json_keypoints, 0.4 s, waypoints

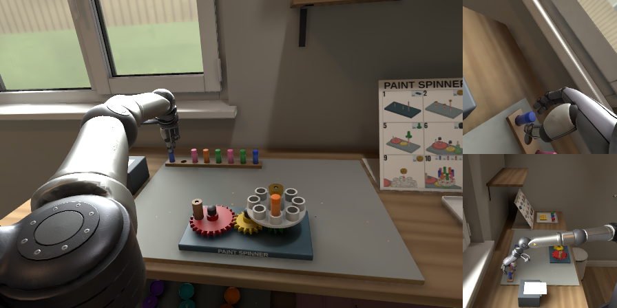R 719 -286 74, -1 0 -100, 98 -20 -1, 28, tips 12 20 105, 20 59 105, 5 60 105, -8 34 56. Base. Camera -146 -245 435, 87 -25 -43, -30 -95 -6
{"arm": {"points": [720.0, -285.3, 194.4, 696.0, -280.7, 74.5, 742.5, -290.4, 74.2], "thumb": [12.4, 19.6, 104.8], "index": [20.3, 59.5, 105.1], "middle": [5.3, 59.9, 105.2], "ring": [-8.4, 33.9, 55.6]}, "base": [0.0, 0.0, 0.000]}

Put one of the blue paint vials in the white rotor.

{"arm": {"points": [721.0, -284.3, 185.0, 698.4, -279.9, 65.1, 742.6, -289.1, 65.0], "thumb": [12.4, 20.5, 104.8], "index": [20.3, 58.5, 105.1], "middle": [5.3, 57.9, 105.3], "ring": [-8.4, 33.9, 55.7]}}
